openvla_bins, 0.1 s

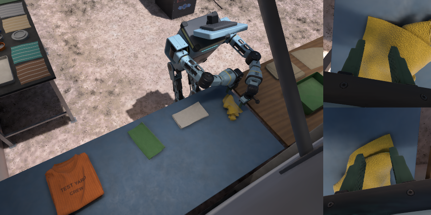R 588 -150 1879, -6 56 83, 81 -46 37, 38. L 671 -19 1796, -5 56 83, -83 43 -35, 38. Base. Camera 2323, 6 -56 -83

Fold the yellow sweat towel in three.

127 130 133 128 125 124 89 129 130 132 128 128 128 88 128 128 128
